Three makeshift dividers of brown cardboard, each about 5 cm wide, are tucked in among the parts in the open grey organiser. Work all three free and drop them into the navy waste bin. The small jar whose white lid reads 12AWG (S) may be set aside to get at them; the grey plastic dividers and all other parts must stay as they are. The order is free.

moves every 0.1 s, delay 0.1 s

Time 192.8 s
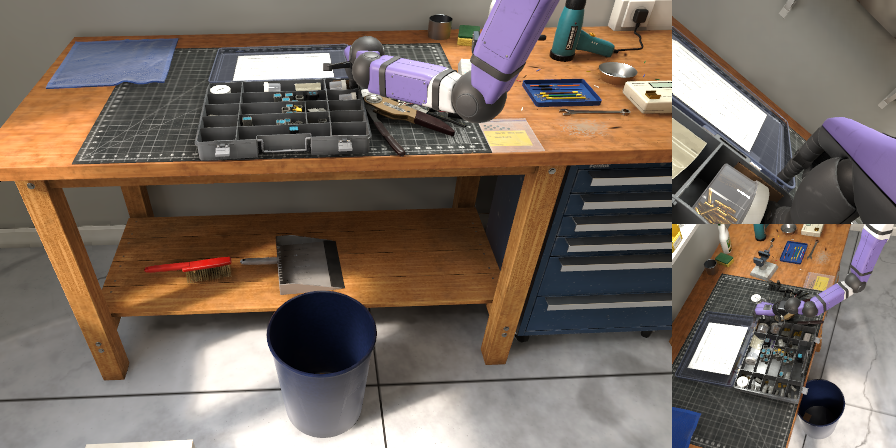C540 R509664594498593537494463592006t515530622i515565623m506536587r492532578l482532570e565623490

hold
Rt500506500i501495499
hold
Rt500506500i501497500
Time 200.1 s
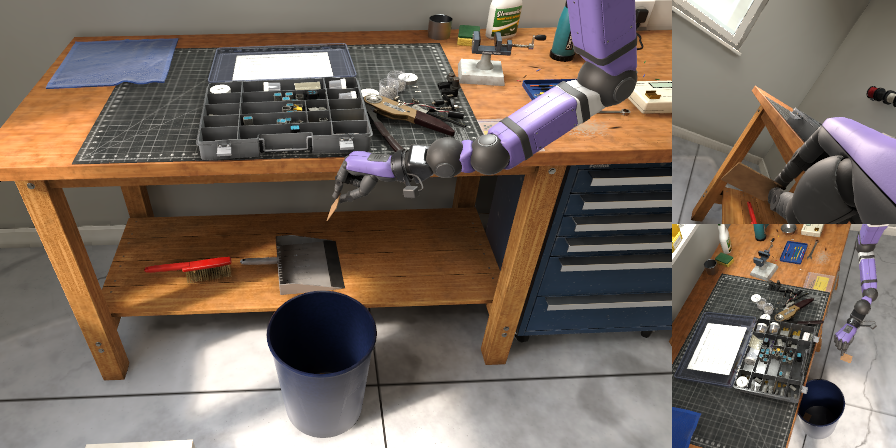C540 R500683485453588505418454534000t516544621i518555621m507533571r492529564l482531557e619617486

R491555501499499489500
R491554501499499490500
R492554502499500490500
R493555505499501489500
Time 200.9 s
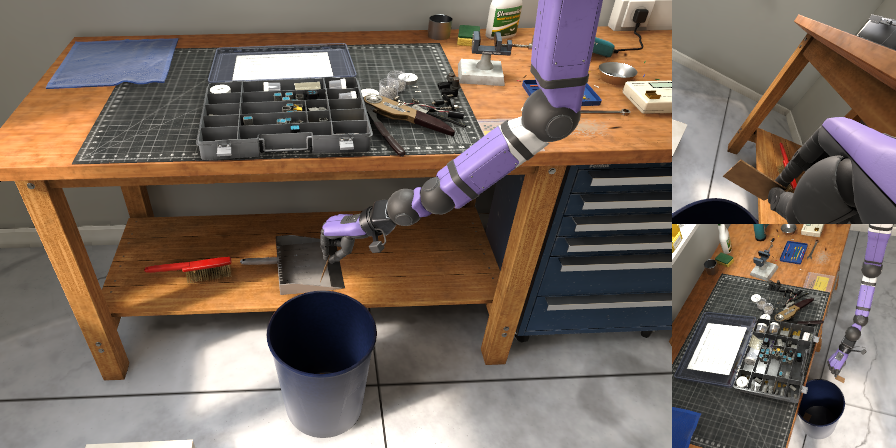C540 R495728490481598502410481539000t516544621i517556621m507533571r492529564l482531557e586625476

R497538523499507492500
R499529517499506493500
R501517510
hold
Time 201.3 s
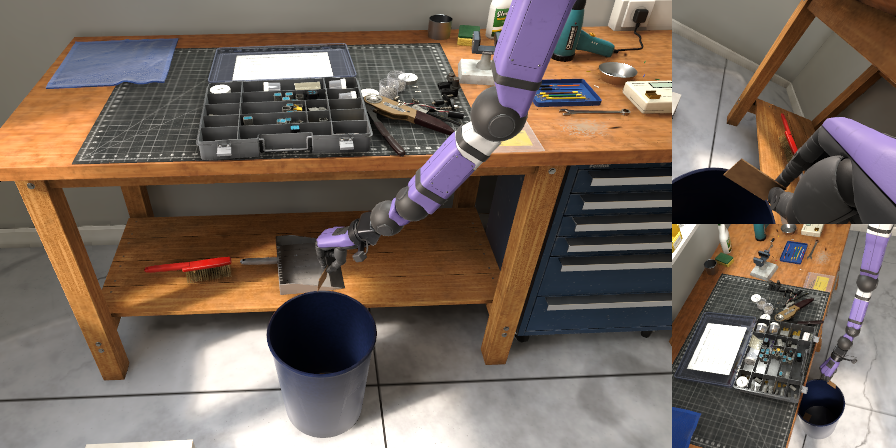C540 R494743498491600502412491547000t516544621i517556621m507533571r492529564l482531557e566624478

hold
R501500500
hold
R500502500e500502500
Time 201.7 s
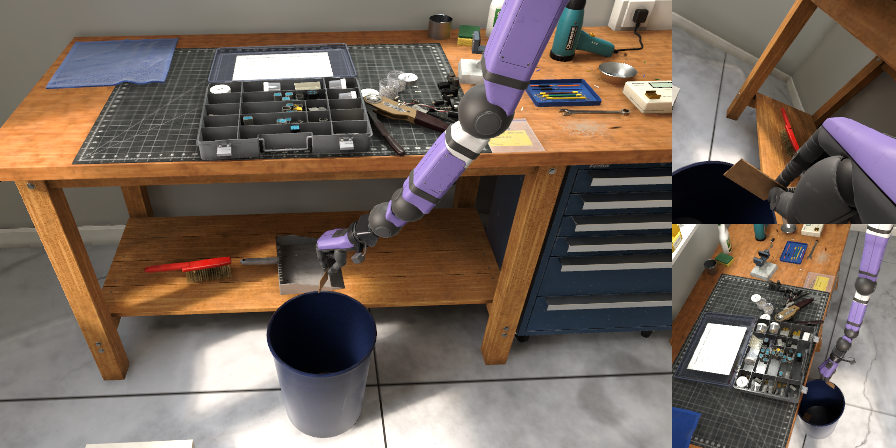C540 R494743499491600502412491547000t516544621i517556621m507533571r492529564l482531557e566624478

R500507500e499507500
R500512500e500512500
R500517500e501518500
R501522500e497520500
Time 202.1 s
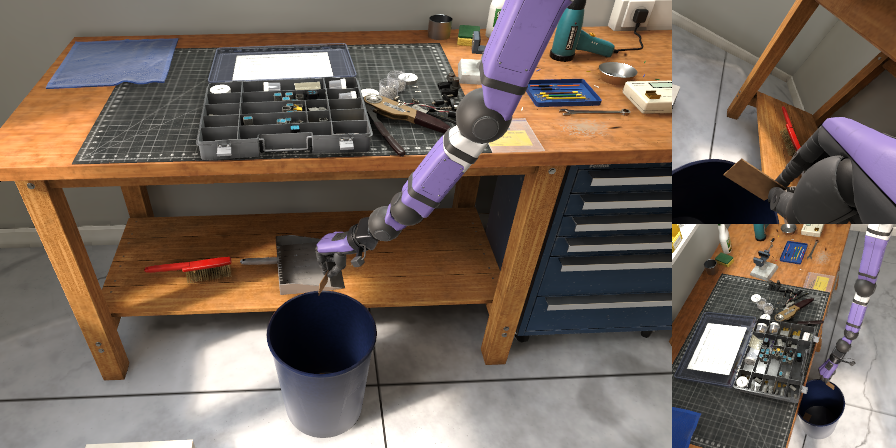C540 R494748499491600502412491547000t516544621i517556621m507533571r492529564l482531557e565628478

R500526500e487519501
R499527500e481517502
R499524500e491520501
R500522500e501522500
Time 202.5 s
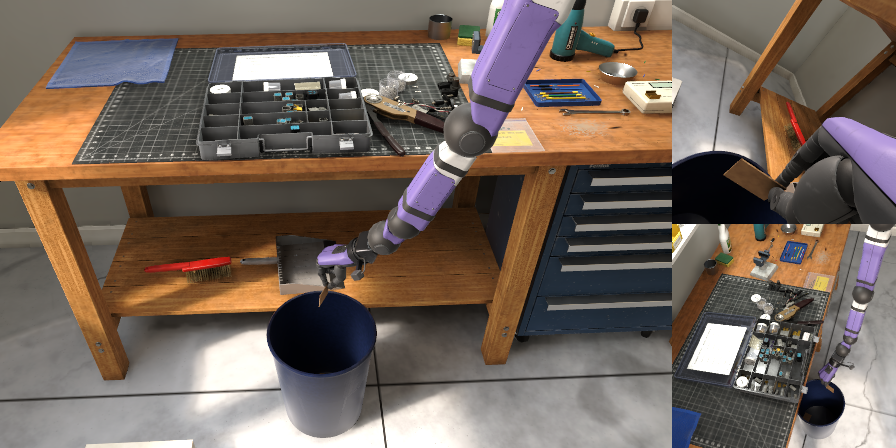C540 R494757499491600502412491547000t516544621i517556621m507533571r492529564l482531557e561634479

R501521500e503523499
R500522500e498521500
R500521500e501522499
R500522500e500521500
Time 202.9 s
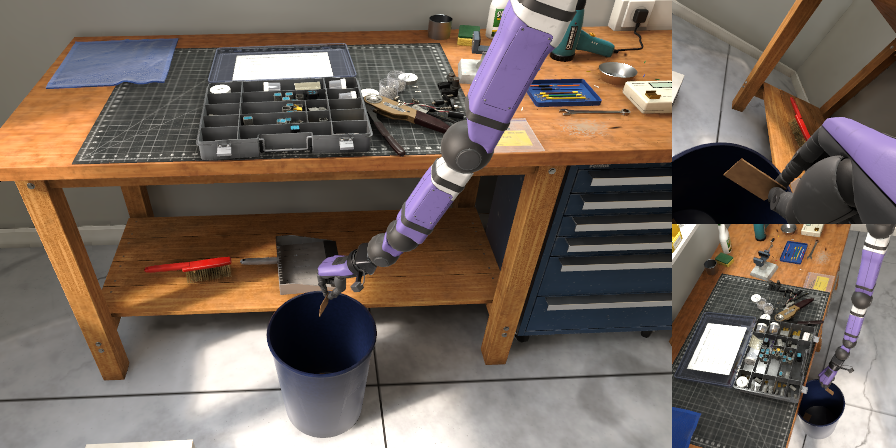C540 R494766499491600502412491547000t516544621i517556621m507533571r492529564l482531557e560643479

R500523500e497521500
R499521500e502523499
R499521500e502522499
R502522500e499521500
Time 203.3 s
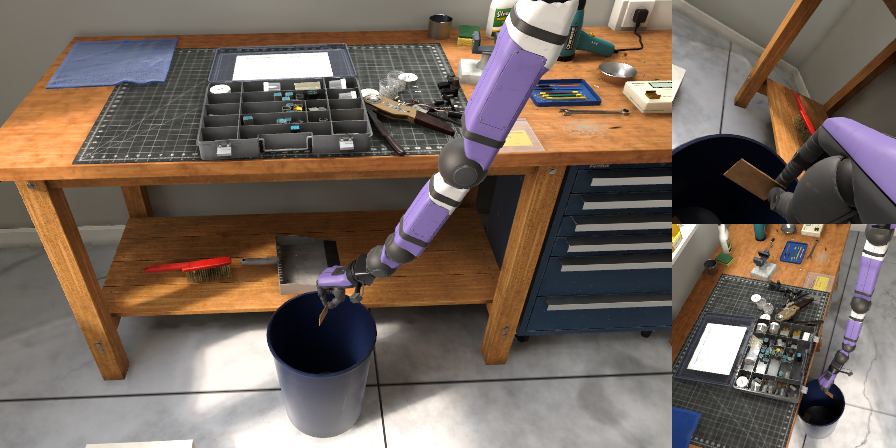C540 R495776499491600502412492547000t516544621i517556621m507533571r492529564l482531557e561654478

R500521500e500521500
R499520500e501521500
R501521500e500521500
R500521500e501521500
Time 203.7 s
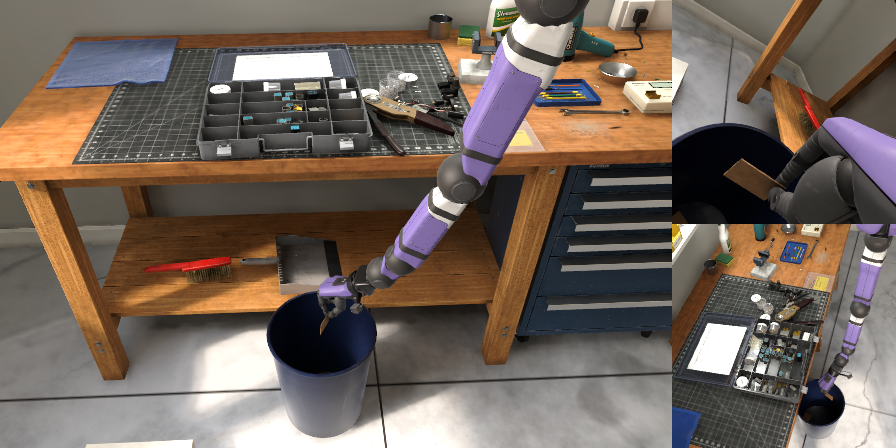C540 R495785498491600502412492547000t516544621i517556621m507533571r492529564l482531557e560663479

R499521500e502522499
R500522500e502523499
R500522500e502523499
R500521500e505523499
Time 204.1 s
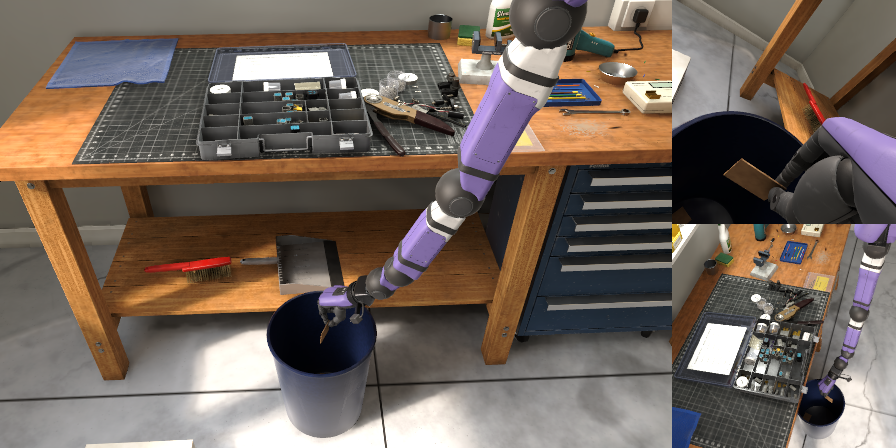C540 R495793499491600502412491547000t516544621i517556621m507533571r492529564l482531557e561670478

R500518500e512525498
R501514500e517523498
R501508500e511514498
R500503500e503505499
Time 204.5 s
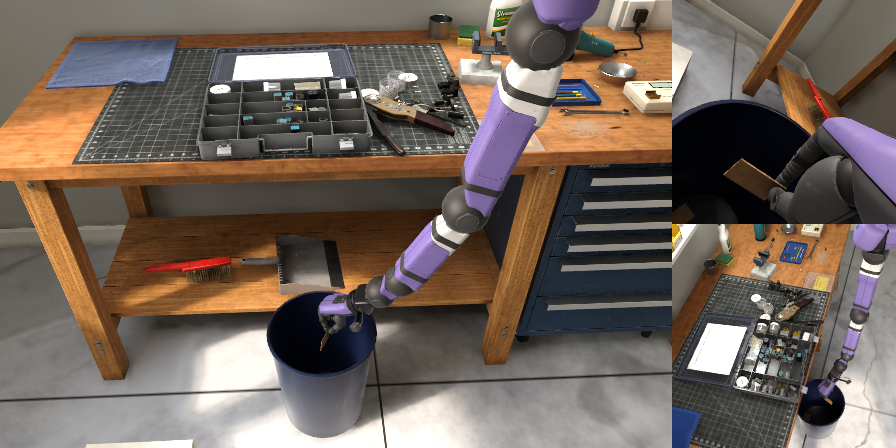C540 R495800499492600502412492547000t516544621i517556621m507533571r492529564l482531557e566681478

hold
hold
hold
Rt502508497i501495499
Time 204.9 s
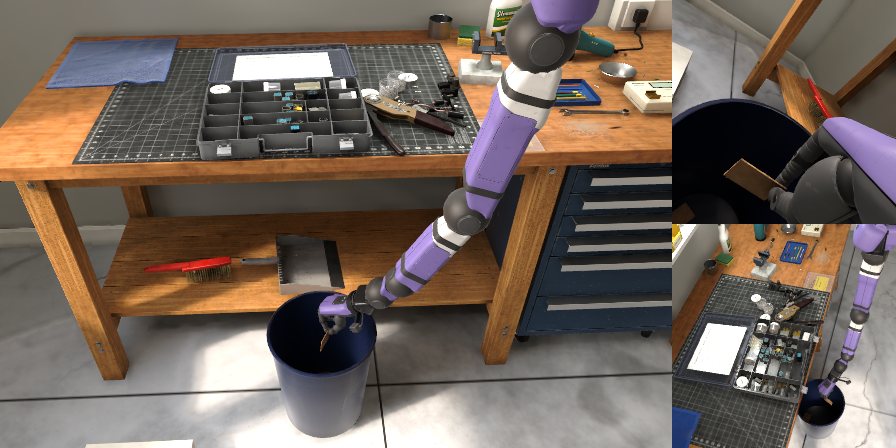C540 R495800499491600502412492547000t516544621i517556621m507533571r492529564l482531557e566681478

Rt500502500i500499500r500500499
Rt500499500i500501500r500501500
Rt500498500i500502500r499500500
Rt500497499i500503500r499500500
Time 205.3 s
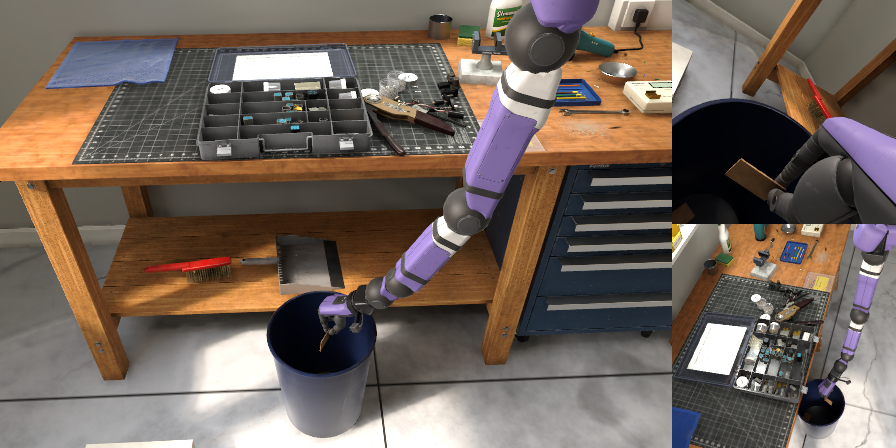C540 R494800499491600502412491547000t516542622i517557621m507533571r492529564l483531557e566681478

Rt500493500i499507501m500500502r500500501l500500502
Rt500479501i499519502m500500506r500501507l500500506
Rt500471501i499529501m500500509r500501506l501499507
Ri499523500m500502507l500500506
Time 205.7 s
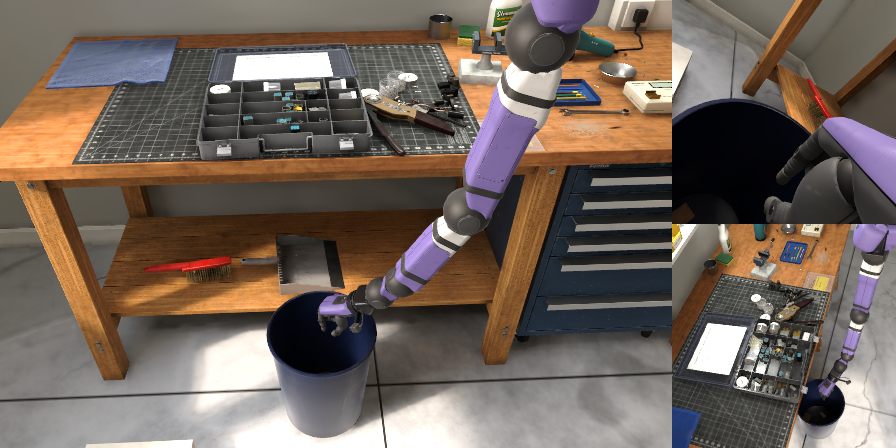C540 R494800499491600502412491547007t516530622i516570623m507533574r492529568l482531560e566681478

Rt499486499i499512499m500501504r500500505l501500506
Ri500501500m499503508r500500505l500502507
Ri500498500l500502506
Rt500499500r499501503
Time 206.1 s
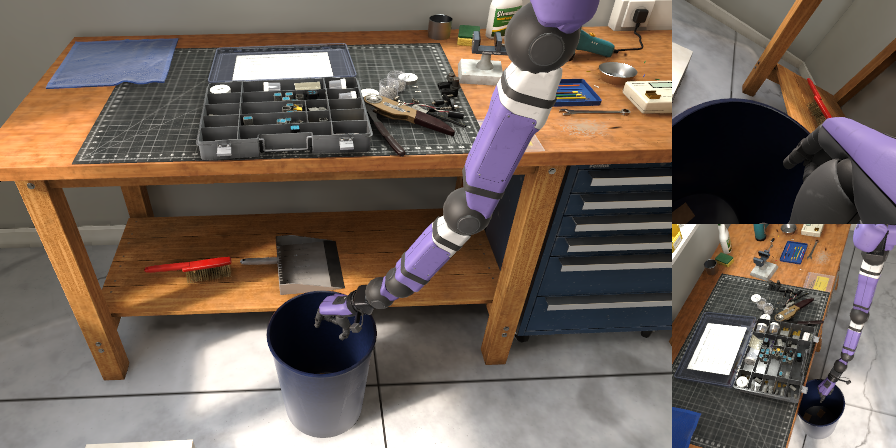C540 R494800499491600502412491547035t515511622i515586623m506535584r492530576l482531568e566681478

R500499500m500501502l500501502
Rr500501501
hold
hold
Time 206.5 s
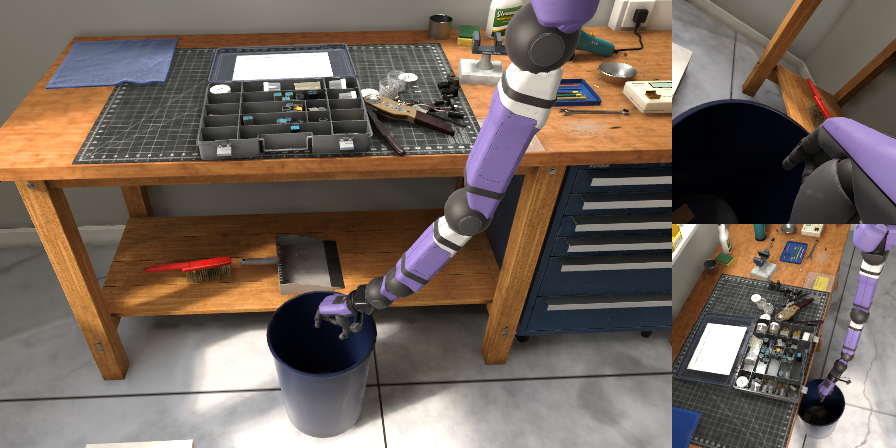C540 R494800499491600502412491547035t515510622i515585623m506536586r492531578l482532570e567681478

hold
R500499500
R500497500
R501493499
R501483497
R501472495500501501500
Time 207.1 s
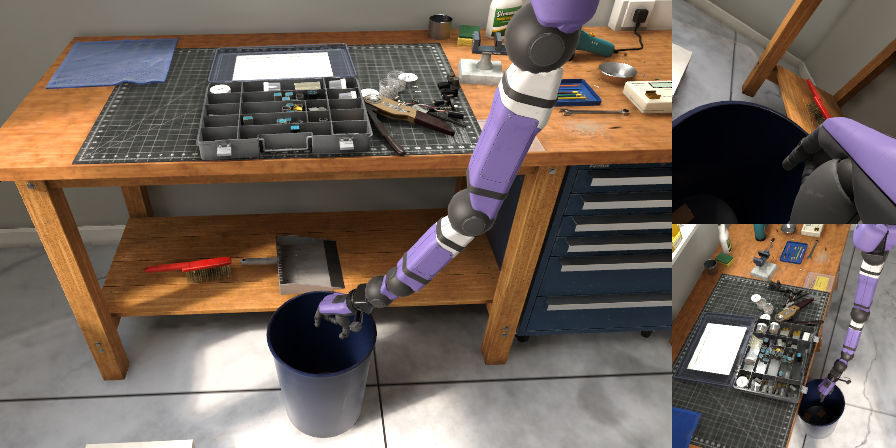C540 R494799498491600502412491547035t515510622i515585623m506536586r492531578l482532570e570682477

R501461493
R501455491500500502500
R500452491
R501452491501500502500
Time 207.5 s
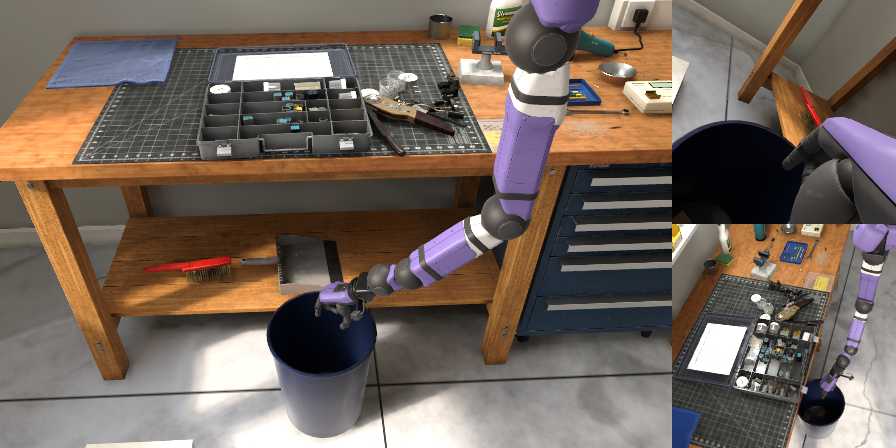C540 R495784496490599502412490547035t515510622i515585623m506536586r492531578l482532570e588682476

R500452491501500502500
R500456491500500502500
R500464493500500502500
R499475495
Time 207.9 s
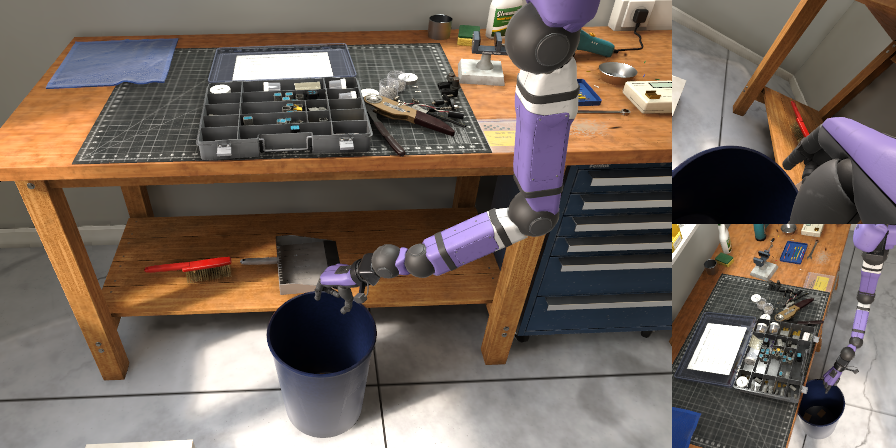C540 R495764492488599503413488547035t515510622i515585623m506536586r492531578l482532570e600681477

R500488498
R499496500
hold
hold
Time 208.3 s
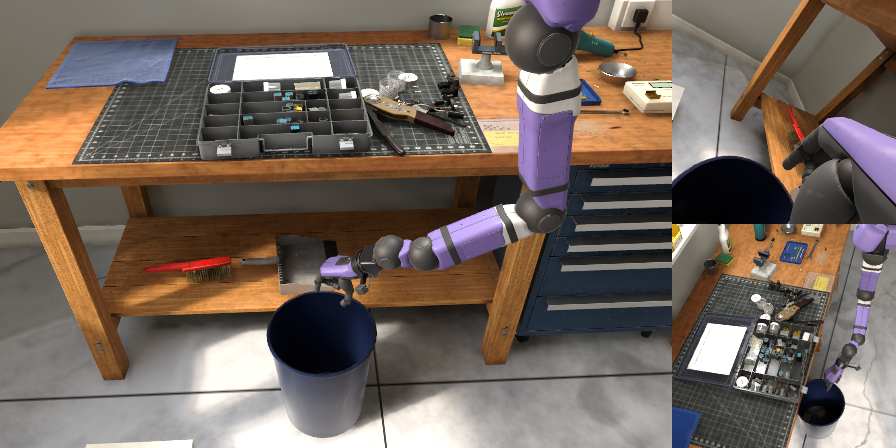C540 R495758491487599503413487547035t515510622i515585623m506536586r492531578l482532570e603680478

hold
hold
hold
hold
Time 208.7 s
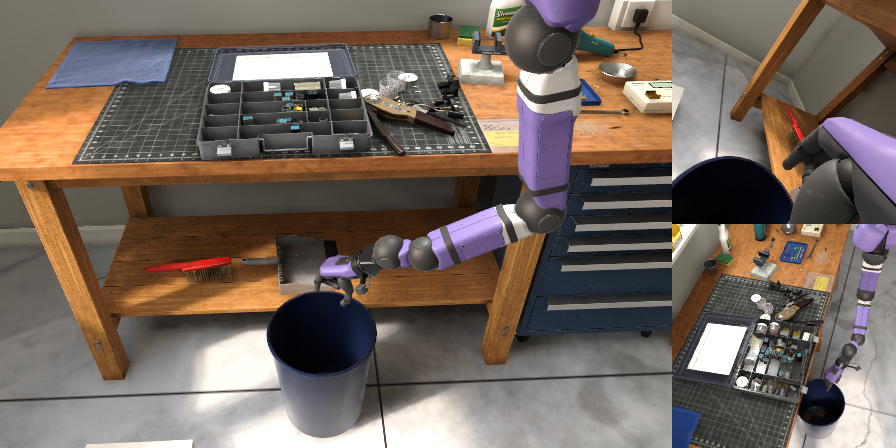C540 R495758491487599503413487547035t515510622i515585623m506536586r492531578l482532570e603680478

hold
hold
hold
hold
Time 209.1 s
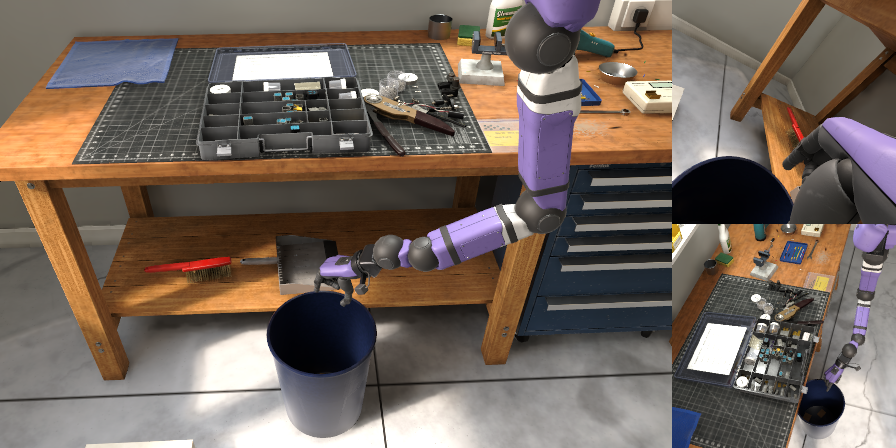C540 R495758491487599503413487547035t515510622i515585623m506536586r492531578l482532570e603680478

done
